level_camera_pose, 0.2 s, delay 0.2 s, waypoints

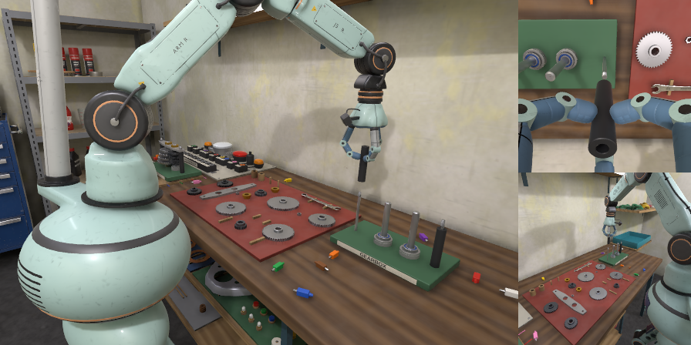R 278 216 799, 0 100 0, -13 0 99, 15, tips 0 -16 132, 12 7 132, -13 8 132. Base. Camera 1246, 0 30 95, 100 -1 0
R569554450500600500487500599015t500500500i500500500m500500500 B500500500

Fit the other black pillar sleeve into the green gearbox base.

R570561450500600500487500599000t500509494i488493490m514493490
